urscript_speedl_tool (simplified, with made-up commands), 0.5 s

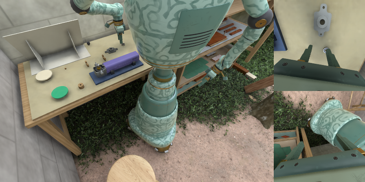R 482 764 714, -46 89 -5, -55 -32 -77, 110. L -134 564 977, 1 100 -1, -31 1 95, 48. Base. Camera 1408, -1 77 64, 100 1 0

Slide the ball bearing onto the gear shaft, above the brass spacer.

right: speedl(in_tool([0.000, 0.000, 0.000, 0.00, 0.00, 0.00]), a=5)
right: rq_move(0)
left: speedl(in_tool([-0.051, 0.069, 0.027, 0.00, 0.00, 0.00]), a=5)
left: rq_move(145)
set_base([0.000, 0.000, 0.000])
